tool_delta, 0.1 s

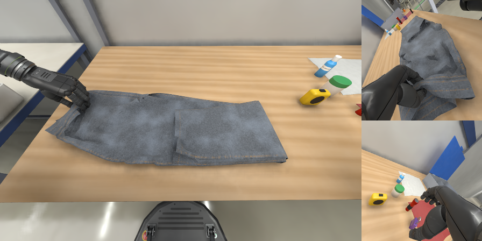R 527 148 171, 20 95 24, 61 -31 73, 78, tips 15 0 124, 21 93 126, 4 93 125, -13 93 122, -27 92 108. L -356 322 273, 1 100 0, -100 1 1, 1, tips 18 -46 120, 21 -63 126, 5 -61 126, -13 -57 123, -27 -56 109. Base. Head 0 38. Camera 350, 0 83 56, 100 0 0

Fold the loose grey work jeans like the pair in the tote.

R500499499500500500500t500500500i500500500m500500500r500500500l499503499 L501494478498500499499t504466477i498531486m500516493r500503499l500500500 B500500500 E500500
